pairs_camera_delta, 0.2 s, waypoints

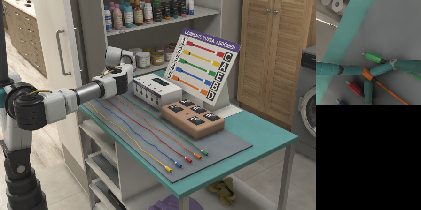R -283 -57 2036, -20 67 72, 52 69 -50, 16, tips 0 -17 167, 9 5 167, -13 7 167. Base. Camera 832, -4 -90 -44

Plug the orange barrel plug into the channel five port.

position x=-2 y=-12 z=-4 rotation rx=+0.3 ry=-0.1 rz=+0.1 grip=-15 thumb thumb_x=+0 thumb_y=+6 thumb_z=-3 index index_x=-8 index_y=-4 index_z=-5 middle middle_x=+8 middle_y=-4 middle_z=-4 | base forward=+0 left=+0 turn_left=+0.0
